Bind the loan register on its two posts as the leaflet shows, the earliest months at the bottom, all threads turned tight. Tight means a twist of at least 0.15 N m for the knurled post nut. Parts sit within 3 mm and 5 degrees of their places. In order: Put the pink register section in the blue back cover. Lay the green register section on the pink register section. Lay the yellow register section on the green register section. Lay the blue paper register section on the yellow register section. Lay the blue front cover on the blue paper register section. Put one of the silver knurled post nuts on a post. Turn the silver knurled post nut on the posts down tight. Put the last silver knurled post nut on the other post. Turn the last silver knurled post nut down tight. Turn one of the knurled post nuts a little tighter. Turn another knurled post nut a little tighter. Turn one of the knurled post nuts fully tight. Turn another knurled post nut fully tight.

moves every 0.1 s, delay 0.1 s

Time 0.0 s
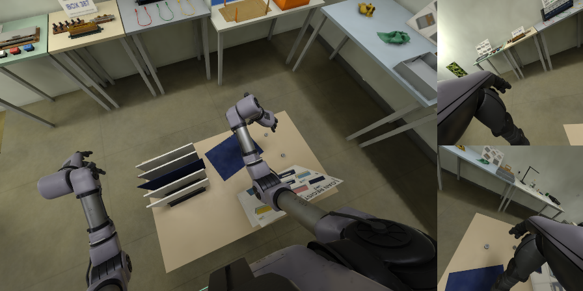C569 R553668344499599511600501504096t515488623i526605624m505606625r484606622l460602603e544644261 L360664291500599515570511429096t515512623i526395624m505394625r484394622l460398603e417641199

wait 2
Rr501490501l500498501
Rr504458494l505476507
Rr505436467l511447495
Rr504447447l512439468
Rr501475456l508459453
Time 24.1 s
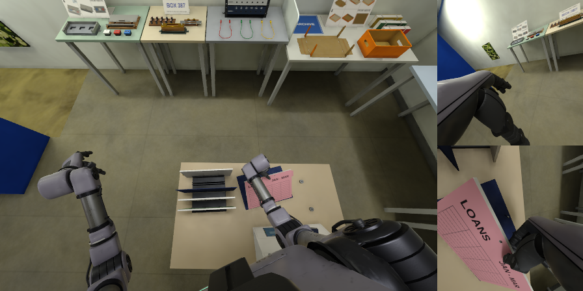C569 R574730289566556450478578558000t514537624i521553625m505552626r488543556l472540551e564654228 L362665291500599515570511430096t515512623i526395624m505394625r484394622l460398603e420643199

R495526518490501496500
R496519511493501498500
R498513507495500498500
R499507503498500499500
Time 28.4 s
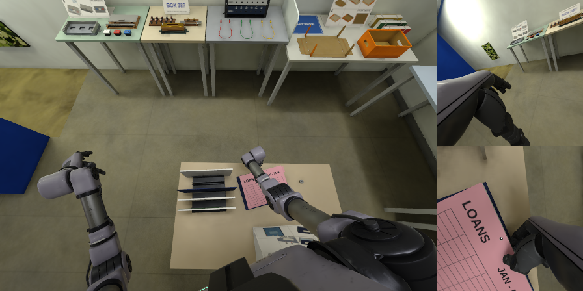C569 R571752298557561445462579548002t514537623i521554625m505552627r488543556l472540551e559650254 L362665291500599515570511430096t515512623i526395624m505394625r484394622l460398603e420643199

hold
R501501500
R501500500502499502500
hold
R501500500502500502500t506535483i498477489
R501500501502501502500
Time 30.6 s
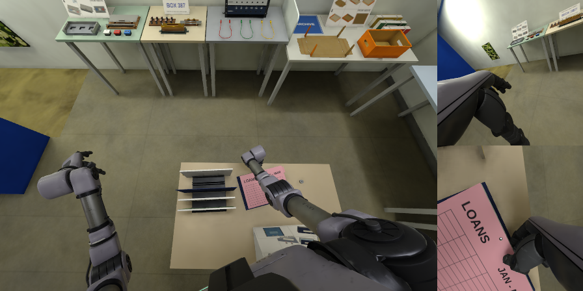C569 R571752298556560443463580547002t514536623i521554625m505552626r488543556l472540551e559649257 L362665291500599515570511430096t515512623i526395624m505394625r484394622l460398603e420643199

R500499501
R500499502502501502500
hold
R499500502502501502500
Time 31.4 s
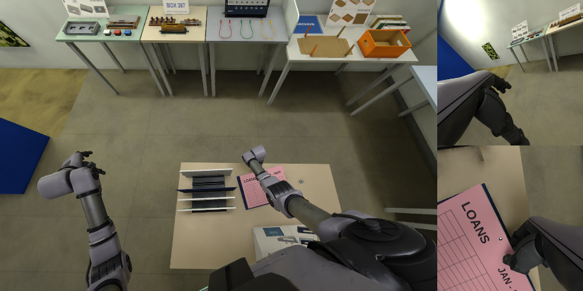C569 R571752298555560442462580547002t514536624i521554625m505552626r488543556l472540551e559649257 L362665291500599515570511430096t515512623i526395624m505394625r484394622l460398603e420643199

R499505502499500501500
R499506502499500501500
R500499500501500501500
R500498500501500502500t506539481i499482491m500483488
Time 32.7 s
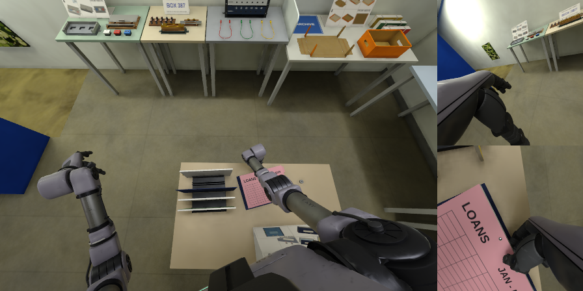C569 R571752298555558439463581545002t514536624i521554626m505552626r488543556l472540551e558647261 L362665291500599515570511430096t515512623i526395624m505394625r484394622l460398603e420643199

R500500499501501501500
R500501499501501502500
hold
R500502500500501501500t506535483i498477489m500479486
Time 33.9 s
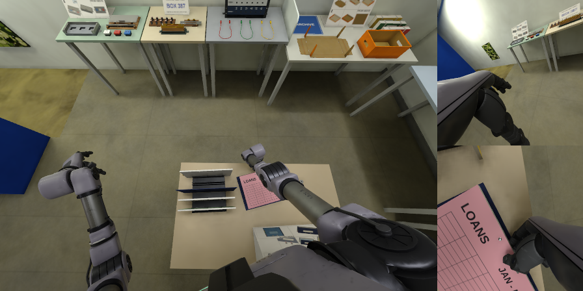C569 R571753298554556437464583543002t514536624i521554626m505552626r488543556l472540551e553641272 L362666291500599515570511430096t515512623i526395624m505394625r484394622l460398603e420643199

Rt507534484i498479489m500481487e500502500
R500500500501500500500t503517494i499489496m500490494e506511487
R500498500t499500500i500500501m500499500e511518473
R500498499t500499500i500501500m500501500e510515477
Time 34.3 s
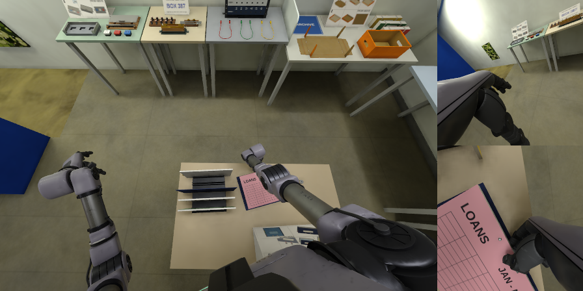C569 R571753298554556437465583543004t514536624i521555626m505553627r488543556l472540551e555645267 L362666291500599515570511430096t515512623i526395624m505394625r484394622l460398603e420643199

Rt500499500e506506488
R500499501501500501500i500499499m500500499
R500499502502500501500t500499500i500500499m500501499
R499499503504500501500t500495500i500505499m500505499r500500501l500500501
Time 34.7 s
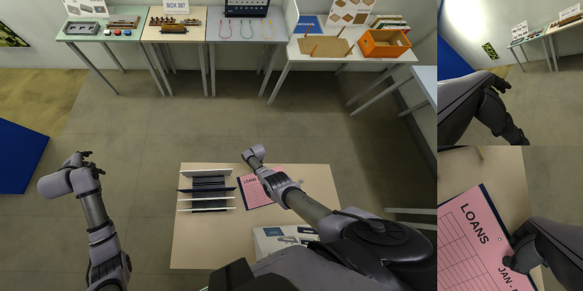C569 R571752297554557438464582544007t514534624i521557626m505555627r488543556l472540551e556646264 L362665291500599515570511430096t515512623i526395624m505394625r484394622l460398603e420643199

R499498504506500501500t500491500i501509499m500512499r500499505l500499504
R499498503507500502500t501489500i501514498m500516497r500497506l501497505
R499498503509500502500i501514498m500516497r500497507l501498506
R500499504510500502500t501496500i501510498m500508498r500499505
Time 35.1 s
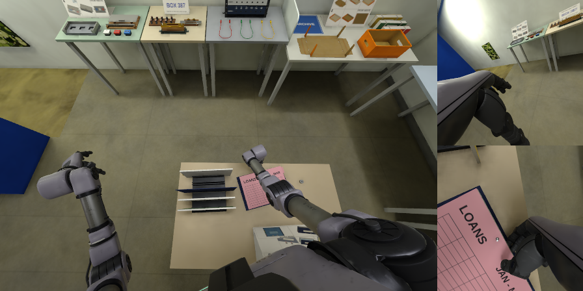C569 R571752299552563443462577551029t515525624i522569625m505568625r489540561l473538555e560649257 L362665291500599515570511430096t515512623i526395624m505394625r484394622l460398603e420643199

R499499502508500502500t500500501m500500501r500500504l500500503
R500497501503500501500t500502500i500498501m500496501l500500502
R500495501498500500500t500502500i499495502m500496501
R500492502493500499500i499494502r500500501
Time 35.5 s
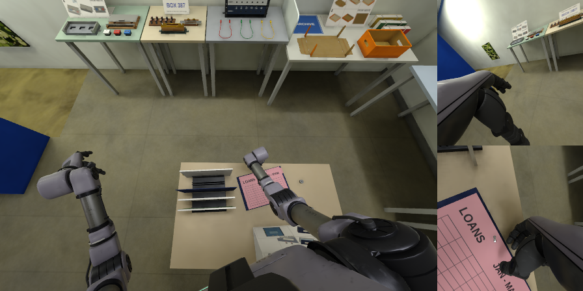C569 R570751300551569448461572557034t515524624i523574624m505571625r489540565l473538559e563652249 L362665291500599515570511430096t515512623i526395624m505394625r484394622l460398603e420643199

R499489502490500498500
R500488501490500497500
R500490501491500498500
R500493500493500499500
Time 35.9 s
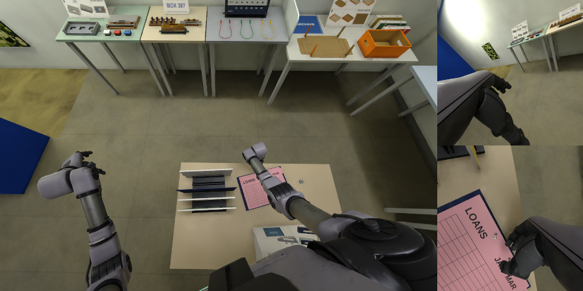C569 R570746300553559439463581546030t515524624i522569626m505569625r489540566l473538559e561650256 L362665291500599515570511430096t515512623i526395624m505394625r484394622l460398603e420643199

R499495501495500499500
R499497500
hold
hold
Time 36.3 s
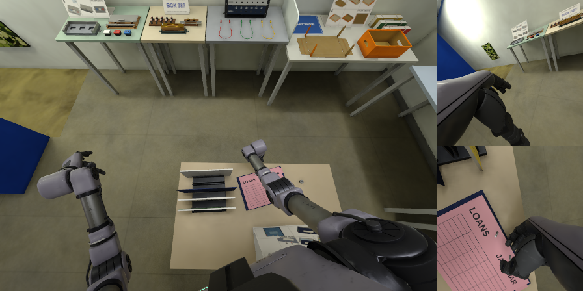C569 R570744300554556437464583543030t515524624i522569626m505569625r489540566l473538559e560649259 L362665291500599515570511430096t515512623i526395624m505394625r484394622l460398603e420643199

hold
R500495499501499500500t500498500i500502500m500502500
R500489497502498501500t500495500i500505500m500505500
R501479494503495503500
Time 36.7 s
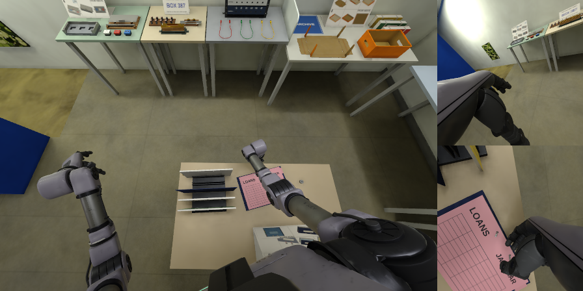C569 R570743300554557438463582543032t515524624i523570626m505570625r489540566l473538559e560649258 L362665291500599515570511430096t515512623i526395624m505394625r484394622l460398603e420643199

R500469494505492505500
R493460498508486507500
R484455504511482509500
R474455512513478511500
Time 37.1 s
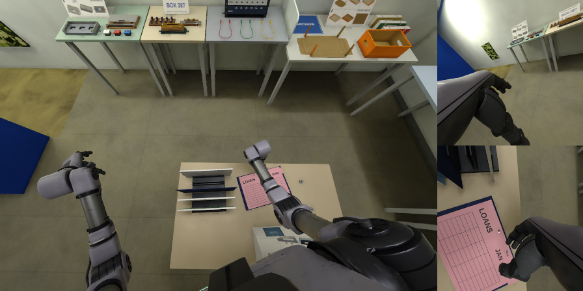C569 R567727300557569456447572544040t515519624i523574626m505574625r489540566l473538559e567654238 L362665291500599515570510430096t515512623i526395624m505394625r484394622l460398603e419643199

R469460519514477512500
R466462522515476513500
R466463523515476513500
R466464522515476513500
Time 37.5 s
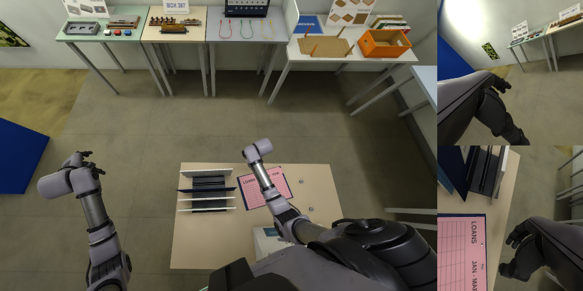C569 R554712310552585492422552535040t515519624i523574626m505574625r489540566l473538559e565654230 L362665291500599515570511430096t515512623i526395624m505394625r484394622l460398603e420643199

R466466523515476513500
R466469524516476513500
R465474525516475514500
R466482524516475514500
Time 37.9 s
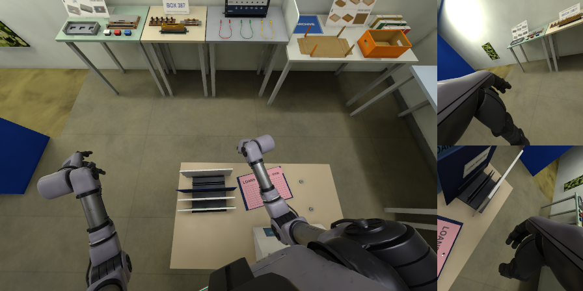C569 R541700319536591523407532517040t515519624i523574626m505574625r489540566l473538559e563654229 L362665291500599515570511430096t515512623i526395624m505394625r484394622l460398603e420643199

R467488525516475514500
R467494525516475514500
R467497526516475514500
R468499526516475514500
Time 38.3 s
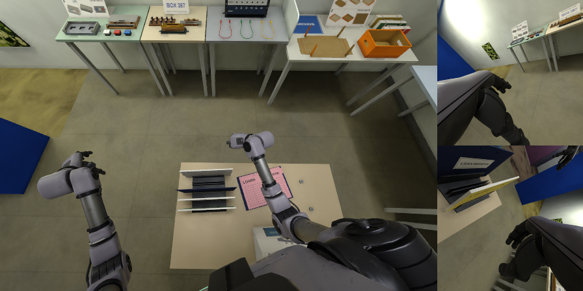C569 R525695331504586551402513486040t515519624i523574626m505574625r489540566l473538559e564654234 L362665291500599515570511430096t515512623i526395624m505394625r484394622l460398603e420643199

R469499525516475514500
R473500522514479512500
R478500519512482510500
R484501514508487507500
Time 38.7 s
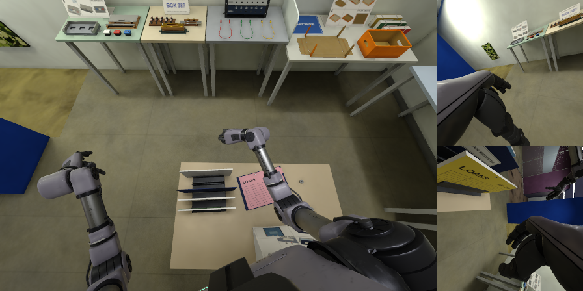C569 R510694342468569565411502454040t515519624i523574626m505574625r489540566l473538559e567652247 L362665291500599515570511430096t515512623i526395624m505394625r484394622l460398603e420643199

R489500510505491505500
R494500505503495503500
hold
R500501500
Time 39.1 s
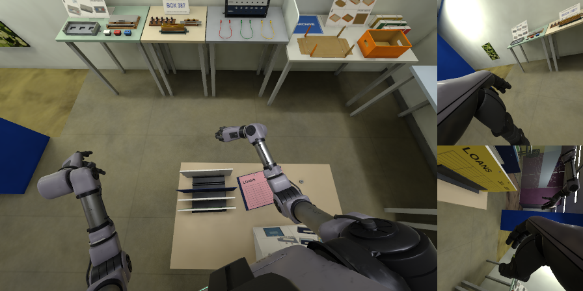C569 R507694344459564565415501447040t515519624i523574626m505574625r489540566l473538559e567651251 L362665291500599515570511430096t515512623i526395624m505394625r484394622l460398603e420643199

hold
B499499501
B495494510
B487484527
B479472545
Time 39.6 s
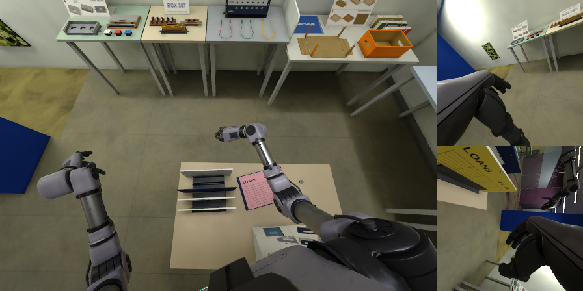C569 R506694344458564564416500445040t515519624i523574626m505574625r489540566l473538559e568651252 L362665288500599515571511431096t515512623i526395624m505394625r484394622l460398603e423643195

B473464557
B471460562
B473463559
B478470549
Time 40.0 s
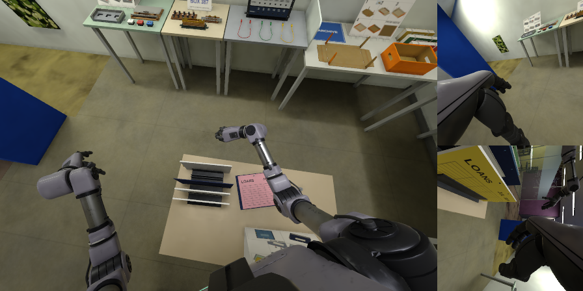C568 R503695345458564564416501445040t515519624i523574626m505574625r489540566l473538559e565652253 L359666289500599515572510431096t515512623i526395624m505394625r484394622l460398603e418644198

B485480533
B493491515
B492494514
B483488527
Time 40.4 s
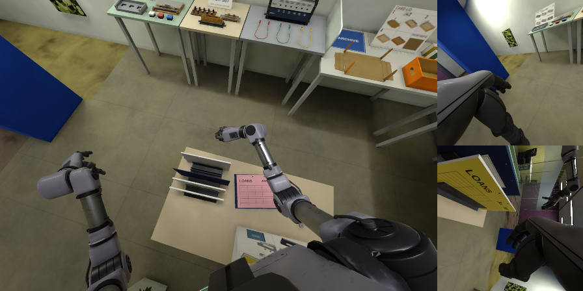C569 R507692345459564565415501447040t515519624i523574626m505574625r489540566l473538559e567649252 L362663291500599515571511430096t515512623i526395624m505394625r484394622l460398603e420641199

B471478546
B464471558
B462470562
R500499501 B464472559
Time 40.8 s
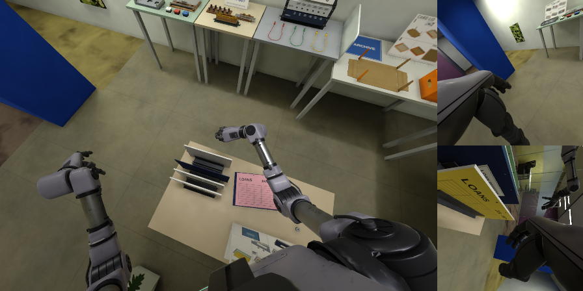C568 R505691342457564563418501443040t515519624i523574626m505574625r489540566l473538559e570648252 L363662282500599515573510433096t515512623i526395624m505394625r484394622l460398603e427640190

B471478547
B481486530
B491494514
B489495515
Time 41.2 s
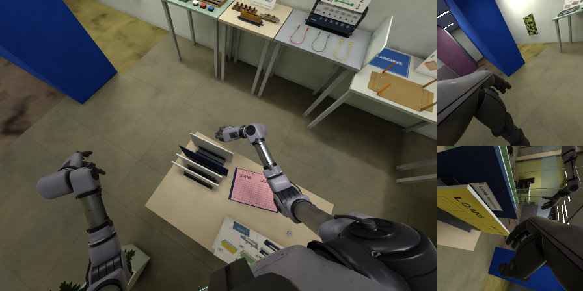C569 R506692345459564565416501446040t515519624i523574626m505574625r489540566l473538559e566649252 L361663290500599515571511430096t515512623i526395624m505394625r484394622l460398603e419641199

B478491531
B464486549
B456482559
B454481562
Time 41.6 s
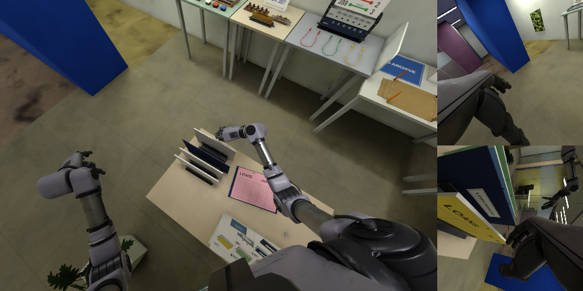C569 R505692340457564563417500444040t515519624i523574626m505574625r489540566l473538559e568649248 L362662281500599515573510432096t515512623i526395624m505394625r484394622l460398603e423640191

B458482558
B467486546
B480492527
B490497513
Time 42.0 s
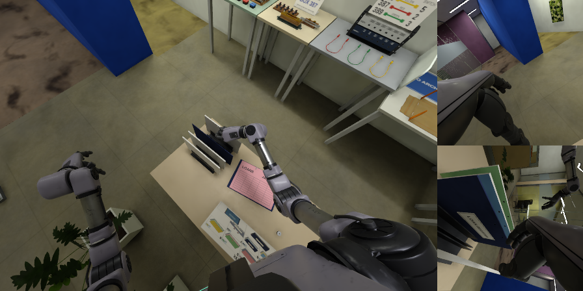C569 R505693344459564564416501446040t515519624i523574626m505574625r489540566l473538559e566650252 L361664288500599515571510431096t515512623i526395624m505394625r484394622l460398603e420641198

B488498516
B476497533
B461495551
B452493561
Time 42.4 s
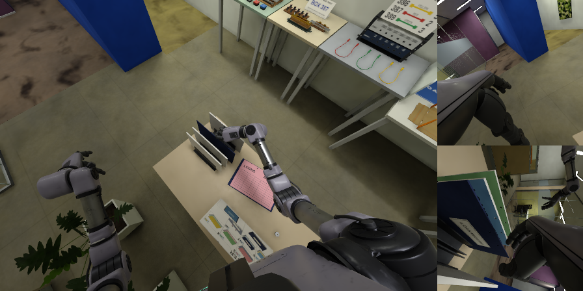C568 R508693346458564565416501445040t515519624i523574626m505574625r489540566l473538559e570651253 L364664290500599515571511431096t515512623i526395624m505394625r484394622l460398603e423643198

B450492563
B457494555
B467496542
B482498524
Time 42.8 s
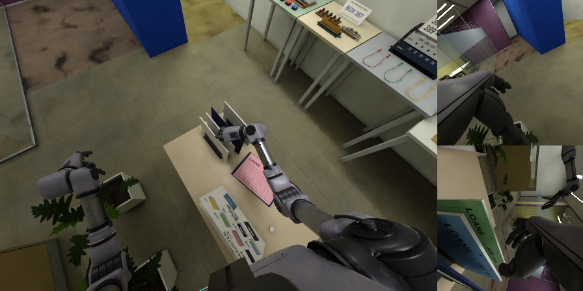C569 R504692341458564564417501444040t515519624i523574626m505574625r489540566l473538559e566649249 L361663283500599515572511432096t515512623i526395624m505394625r484394622l460398603e422641190

hold
hold
hold
hold
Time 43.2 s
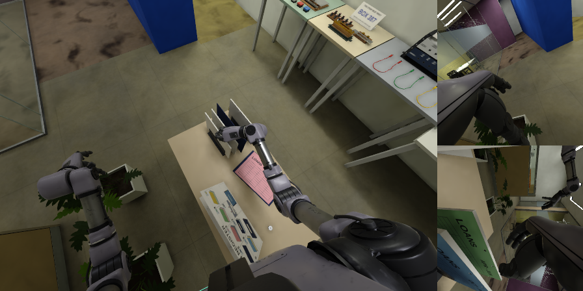C569 R506692347460564565415501447040t515519624i523574626m505574625r489540566l473538559e566649253 L361663293500599516570511430096t515512623i526395624m505394625r484394622l460398603e419641201

hold
R500500501t500501500i500499500
R498503503496500498500t500504500i500496500m500497500
R495506506492500495500t500505500i499494500m500496500
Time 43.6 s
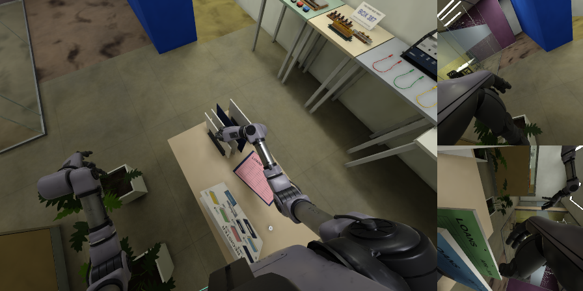C569 R503696346460565565415500447040t515520624i523574626m505574625r489540566l473538559e562653254 L358667293500599515570511430096t515512623i526395624m505394625r484394622l460398603e415645201

R491509511488499492500t500505500m500496500
R489513514485499491500t500504500i499494500m500496500
R489515516485499491500t500504500i499494500m500496500
R489517515486500491500i499494500m500496500
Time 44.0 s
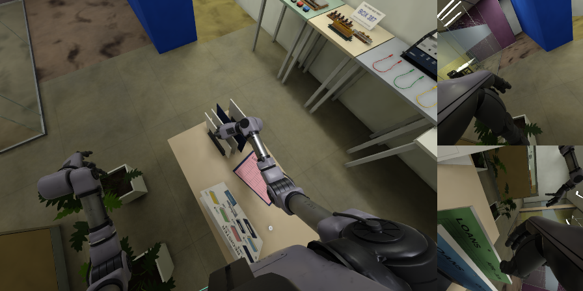C569 R504696350466577554416500446029t515525624i522568626m505570625r489540566l473538559e558645263 L361663293500599515570511430096t515512623i526395624m505394625r484394622l460398603e419641201

R490519513491500494500t500504500i499494499m500496500
R491520511496500497500t500504500i499494499m500496500
R495517508t500504500i499495500m500496500
R497511506t500504500i500496500m500496500
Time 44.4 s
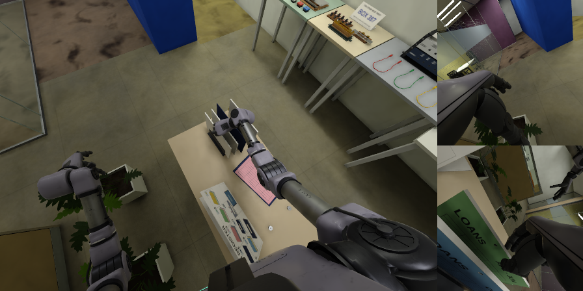C569 R499706356472586542416500446017t515530624i522559625m505564625r489540566l473538559e548636278 L361663293500599515570511430096t515512623i526395624m505394625r484394622l460398603e419641201

R499505502t500504500i500496500m500496500
Rt500504500i500495500m500496500
Rt500504500i500495500m500496500
Rt500504500i500501500m500496500
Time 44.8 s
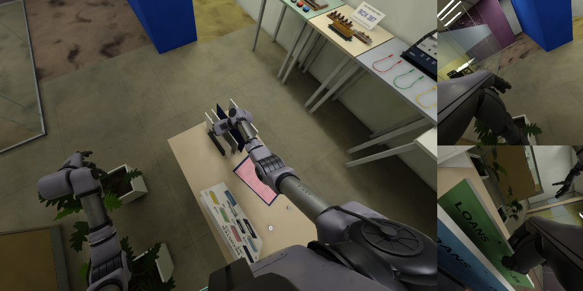C569 R499708356473586542416500446008t515534624i521555626m505560625r489540566l473538559e547635279 L361663293500599515570511430096t515512623i526395624m505394625r484394622l460398603e419641201

Rt500505500i500501499m500496500
Rt500499500m500495500
Rm500495500
Rt501514495i499492498m500495497r500500499l500500499
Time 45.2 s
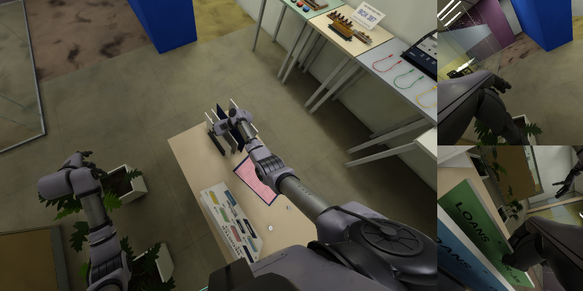C569 R499708356473586542416500446005t515536625i521557625m505556625r489540566l473538559e547635279 L361663293500599515570511430096t515512623i526395624m505394625r484394622l460398603e419641201

Rt503529488i499486495m500489493r500500497l500500497
Rt505539479i498481491m500484489
Rt505536481r500500497
Rt506536481i498481491m500483490r500500497l500500498
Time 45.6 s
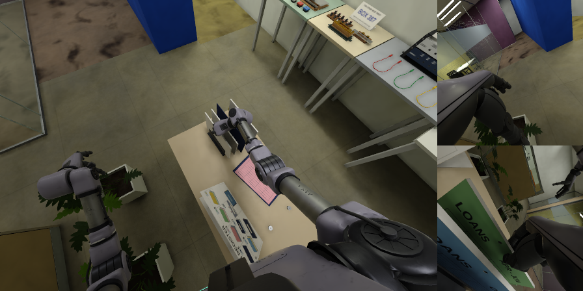C569 R499708356473586542416500446001t514539624i521555625m505555625r489540563l473538557e547635280 L361663293500599515570511430096t515512623i526395624m505394625r484394622l460398603e419641201

R500500501l500500498
R500500502r500500497l500500498
Rr500500497l500501498
hold
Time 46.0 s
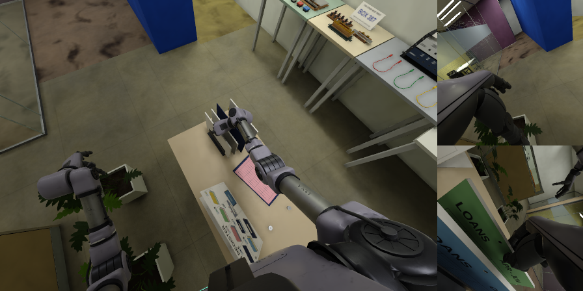C569 R499708357473586542416500446001t514539624i521555625m505555625r489540560l473538554e547634280 L361663293500599515570511430096t515512623i526395624m505394625r484394622l460398603e419641201

Ri498480490r500501497l500501498
hold
R500496501
R500489501r500501499l500501498
R499478500
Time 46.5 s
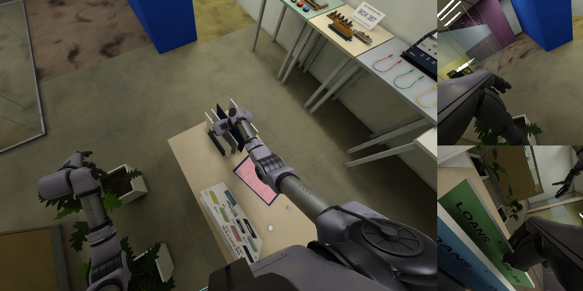C569 R499707357473586542416500446001t515539624i521555625m505555625r488541557l473539552e547634280 L361663293500599515570511430096t515512623i526395624m505394625r484394622l460398603e419641201

R499466500
R504462493r500502499
R513465482
R522478467
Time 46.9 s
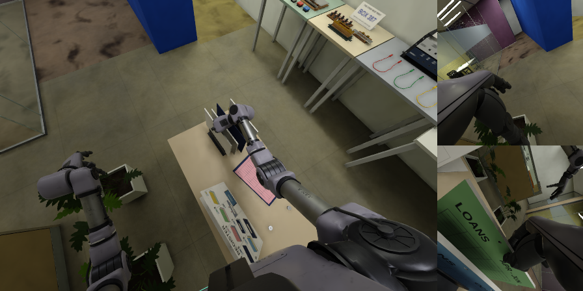C569 R500693355473586543416500446001t515539624i521555625m505555625r488543556l472540551e552640272 L361663293500599515570511430096t515512623i526395624m505394625r484394622l460398603e419641201

R528490458
R529498454
R531500452
R531500452
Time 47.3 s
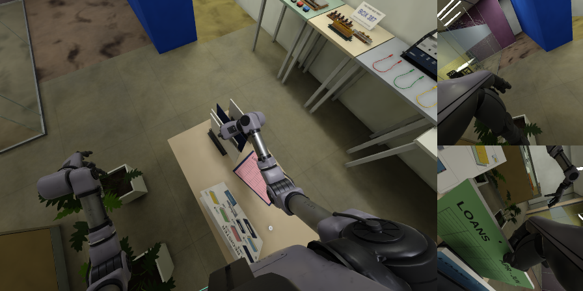C569 R511689337473586543416500446001t515539624i521555625m505555625r488543555l472540551e565649253 L361663293500599515570510430096t515512623i526395624m505394625r484394622l460398603e419641201

R531500452
R531501452
R531501453
R531500453
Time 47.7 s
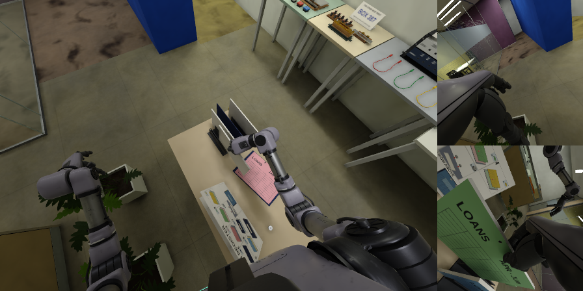C569 R524690318473586543416500446001t515539624i521555625m505555625r488543555l472540551e583649235 L361663293500599515570510430096t515512623i526395624m505394625r484394622l460398603e419641201

R531500452i498479490m500484491
R531500453499500500500
R532500452499501500500
R530500456499505499500
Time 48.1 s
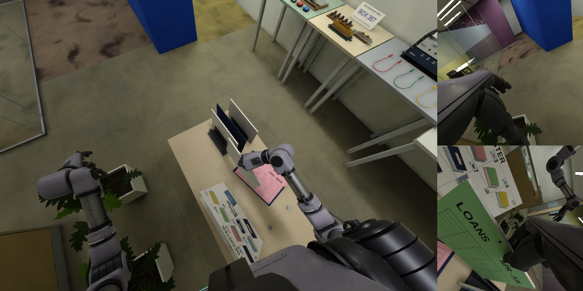C569 R535690300473586542416500446001t515539624i521555625m505555625r488543555l472540551e600643222 L361663293500599515570510430096t515512623i526395624m505394625r484394622l460398603e419641201

R526501465498510497500
R521502474497515495500
R516502484497518494500
R512502489497518494500
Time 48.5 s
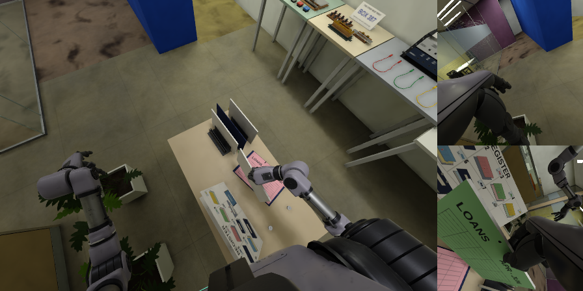C569 R548691284485589543408503460001t515539624i521555625m505555625r488543555l472540551e615630205 L361663293500599515570510430096t515512623i526395624m505394625r484394622l460398603e419641201

R512502491497519494500
R513502490496519494500
R512502490496519494500
R511502491497518494500
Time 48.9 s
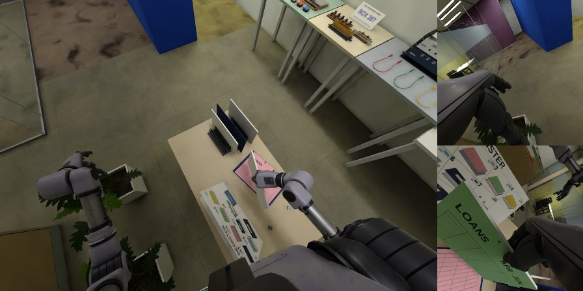C569 R553692280501591540402509483001t515539624i521555625m505555625r488543555l472540551e611630197 L361663293500599515570511430096t515512623i526395624m505394625r484394622l460398603e419641201

R511502491497518494500
R512502492497519494500
R513502492497519494500
R512503491497518494500
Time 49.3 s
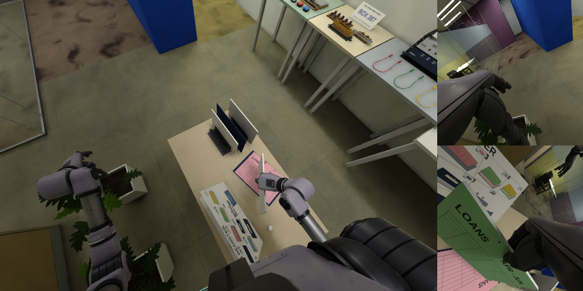C569 R559693276520592532402517512001t515539624i521555625m505555625r488543555l472540551e599630185 L361663293500599515570511430096t515512623i526395624m505394625r484394622l460398603e419641201

R512502491496518493500t507535481i498478489m500485492
R512502492496519493500
R512502492497519494500
R513503492497518494500
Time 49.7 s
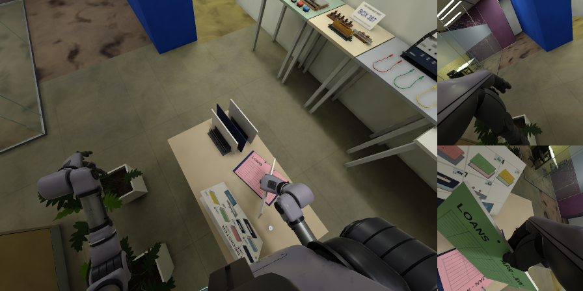C569 R565694272535591520411527536001t516539624i521555625m505554624r488543555l472540551e590631179 L361663293500599515570511430096t515512623i526395624m505394625r484394622l460398603e419641201

R513503492496518493500
R513502493496518493500i498477488m500487493
R512502492497519494500
R513503492497519494500
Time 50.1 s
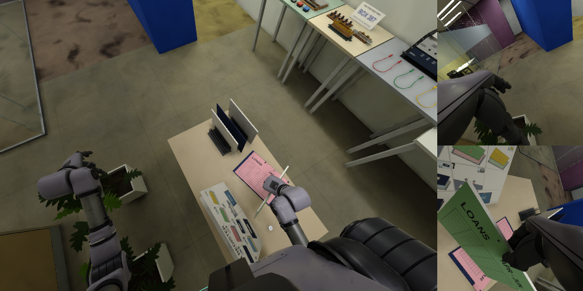C569 R570695269545589506423535554000t516539624i521555625m505553624r488543555l472540551e584631178 L361663293500599515570511430096t515512623i526395624m505394625r484394622l460398603e419641201

R513503493496518494500
R513502494496518494500
R513502493496518493500
R513503492496518493500t504536480m500488494
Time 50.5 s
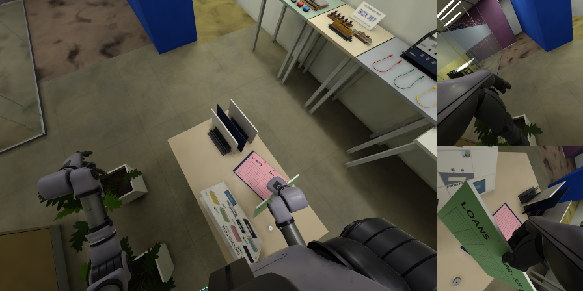C569 R576697265551585489443543570001t516539624i521555625m505553624r488543555l472540551e581632178 L361663293500599515570511430096t515512623i526395624m505394625r484394622l460398603e419641201

R513503492496518494500
R513502494497516495500
R511501495497514495500
R508501496498511496500
